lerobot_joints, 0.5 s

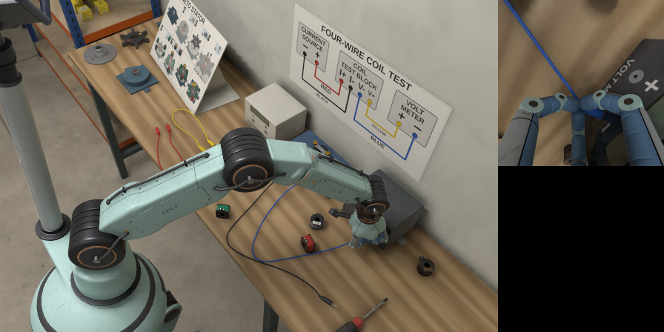R joints 27 50 70 12 45 -38, 576 -287 36, 17 0 -98, 98 5 17, 4, tips 0 -10 135, 11 0 133, -9 1 131. Torso joints 265. Base. Camera -86 -629 1173, 38 51 -77, 80 -60 0
{"j1.pos": 27.2, "j2.pos": 49.6, "j3.pos": 70.1, "j4.pos": 11.9, "j5.pos": 44.6, "j6.pos": -37.6, "grip.pos": 3, "thumb_x.pos": 0.0, "thumb_y.pos": -9.7, "thumb_z.pos": 135.5, "index_x.pos": 10.5, "index_y.pos": 0.3, "index_z.pos": 133.2, "middle_x.pos": -9.4, "middle_y.pos": 0.9, "middle_z.pos": 131.1, "t1.pos": 264.9, "forward.pos": 0.0, "left.pos": 0.0, "turn_left.pos": 0.0}

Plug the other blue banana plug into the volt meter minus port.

{"j1.pos": 27.8, "j2.pos": 47.4, "j3.pos": 75.0, "j4.pos": 12.9, "j5.pos": 41.6, "j6.pos": -39.3, "grip.pos": 0, "thumb_x.pos": 0.0, "thumb_y.pos": 8.4, "thumb_z.pos": 124.4, "index_x.pos": -4.0, "index_y.pos": -2.3, "index_z.pos": 122.6, "middle_x.pos": 2.2, "middle_y.pos": -1.2, "middle_z.pos": 123.4, "t1.pos": 265.0, "forward.pos": 0.4, "left.pos": 0.0, "turn_left.pos": 0.1}
